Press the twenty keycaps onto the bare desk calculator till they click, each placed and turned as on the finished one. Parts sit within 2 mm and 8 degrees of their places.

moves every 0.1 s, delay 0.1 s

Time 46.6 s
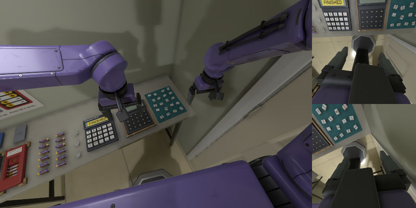C556 R550614332500600500598500520094e558502271 L473597305500600500598500520094e401525266

hold
B496500503
B486500509
B473500518
B461499528
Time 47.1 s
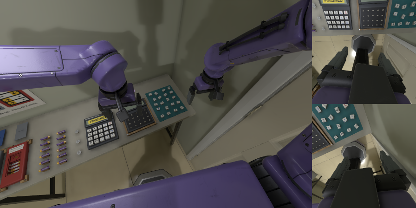C556 R550614332500600500598500520094e558502270 L473598304500600500598500520094e401525266

R500497495 B451498536
B443498539
B439498540
B438498542
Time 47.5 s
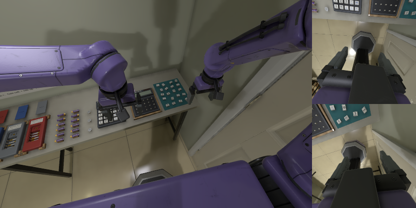C556 R550614332500600500598500520094e558502273 L473597305500600500598500520094e401525270

L501500500 B440498542
R500500500 B445498538
B454498532
B465499523
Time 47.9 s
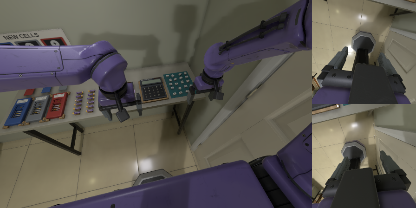C556 R550613333500600500598500520094e558502273 L473597305500600501598500520094e401525270

B477499514
R501502504 B490500506
R501502503 B500500506
B504500515
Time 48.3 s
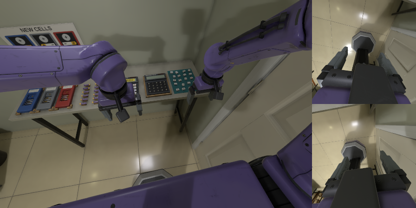C556 R550613333500600501598500520094e557502271 L473597305500600501598500520094e400525266

B505500529
R498499499 B507500541
B509500551
R498499500 B510500559
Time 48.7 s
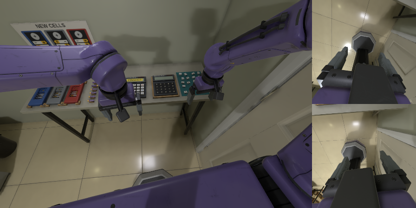C556 R550614332500600500598500520094e559502269 L473597305500600500598500520094e401525267

L499500501 B511500566
B513500572
R499500500 B513501577
B513501579
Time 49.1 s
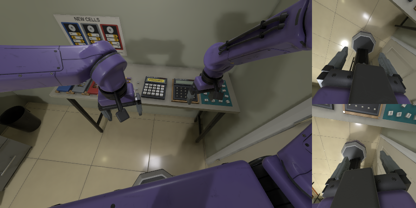C556 R550614332500600500598500520094e559502268 L473597304500600500598500520094e402525268

B514501579
B514501577
L500500500 B513501575
B512501569
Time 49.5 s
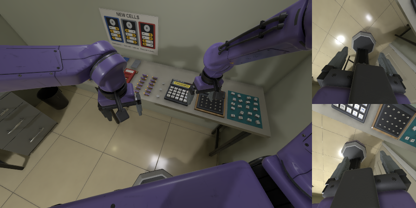C556 R550614332500600500598500520094e559502268 L473597304500600500598500520094e402525268

B510500562
B509500553
B508500544
B506500534
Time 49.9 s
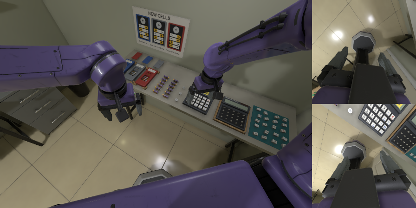C556 R550614332500600500598500520094e559502269 L473597304500600500598500520094e402525267

R502500500 B504500522
L502500500 B502500509
R502500499 B503500496
B509500483
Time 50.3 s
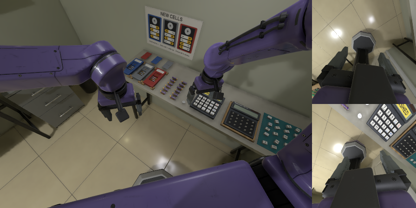C556 R550614332500600500598500520094e558502270 L473597304500600500598500520094e401525265

B517499469
R501502502 B525499457
R501502503 L501501504 B532499447
B537498438
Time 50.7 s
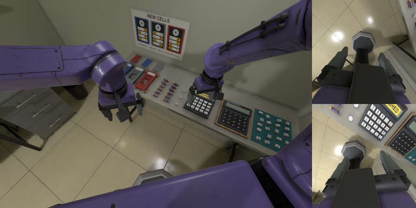C556 R550614332500600500598500520094e557502270 L473597305500600500598500520094e400525263

B540497430
R502500500 L502500500 B542497427
B543497427
R501500500 B542497427
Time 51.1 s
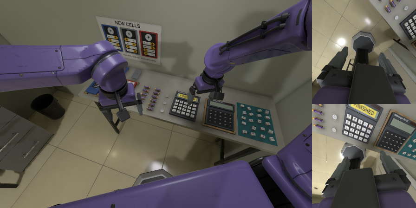C556 R551614332500600500598500520094e557502270 L473597305500600500598500520094e400525261

B540497431
B537498438
B531498447
B525499457
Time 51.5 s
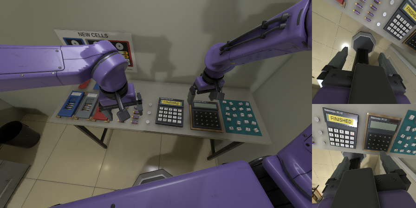C556 R551614332500600500598500520094e557502269 L473597304500600500598500520094e400525262

B518499469
R499499498 L499499497 B510499483
hold
R498499498 L498499497
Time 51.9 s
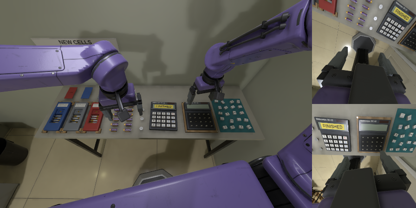C556 R550614332500600500598500520094e558502269 L473597304500600500598500520094e401525265

hold
hold
hold
R507502502 L505505505500502500500 B500500500
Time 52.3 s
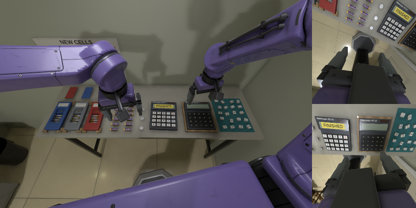C556 R550614332500600500598500520094e558502271 L473597304500600500598500520094e401525266

R515502502 L510511509500504500500
R531504504 L521522517500507500500
R545507507 L531532526500510500500
R555510509 L538540532500512500500
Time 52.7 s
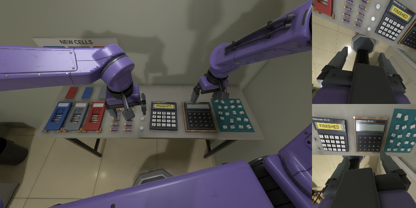C556 R557615333500600500598500520094e561503272 L478602309500600500599500515094e404526270

R558510509 L541542534500513500500
R558510508 L540543534500514499500
R557509507 L539542534501514499500
R557508507 L539542533501514499500
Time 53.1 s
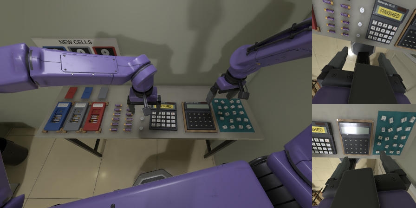C556 R576618336499600500598501520094e570505275 L491616320499600499600500499094e418534283

R557509508 L539542534501514499500
R558509509 L540543534501514500500
R558509509 L540543534501513500500
R554508508 L537540532501513499500
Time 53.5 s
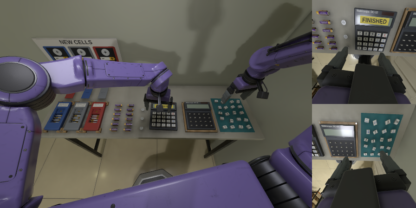C556 R596621339499600500598501520094e581509278 L505631331499600499598501482094e434546292

R548508506 L533535528501511499500
R536506504 L524526522501509499500
R524504503 L516518515501506500500
R512502501 L509510508
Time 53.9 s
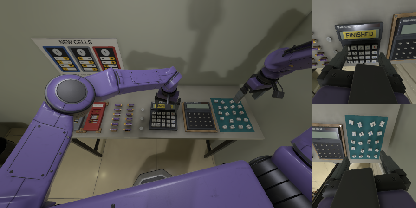C556 R612624341500600500598500520094e589514281 L515643340500600499595500470094e450559295

R504502501 L503506503
L500503501
hold
R500500500
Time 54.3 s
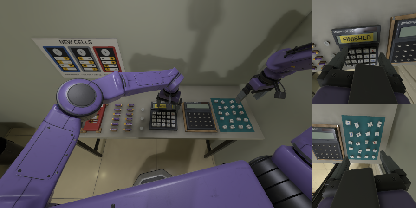C556 R614625341500600500598500520094e591515282 L517645342499600499595500468094e454563295

hold
hold
R503506500500500500460 L496495497
R506514500500500500460 L489489494
R513530501500500500460 L478477488
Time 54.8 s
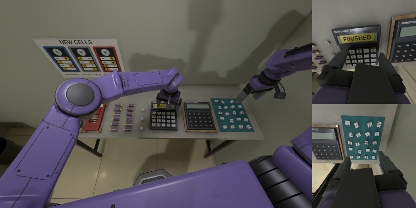C556 R615626341500600500598500520070e591515282 L516644341500600500595500468094e453562295

R519543502500499500472 L468467483e460463496
R524551502 L462460479e454459492
R525553502 L459458478e453459487
R524551502 L458458477
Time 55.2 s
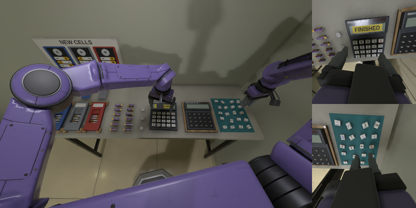C556 R621641342500600499598501521027e597523288 L506633336500600500595500468094e441551294

R521545502 L458459477
R516534502 L459469477499500500500
R511523501 L458480477
R505515501 L458491476
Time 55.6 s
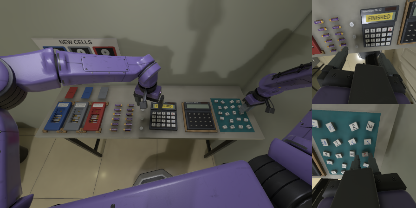C556 R628655342500600499598501521027e604536294 L491621328500600501595500468094e424540288

R502511500 L458496477
R500507500 L461499478
R500505500 L465500481
L473500485
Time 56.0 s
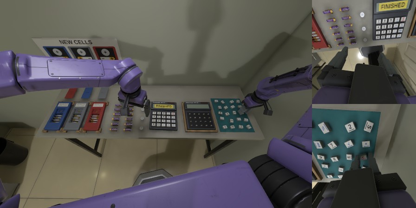C556 R629659343500600500598500521027e605539295 L477619321500600500595500468094e410536281

L482500490
L491500495
L496500498
hold
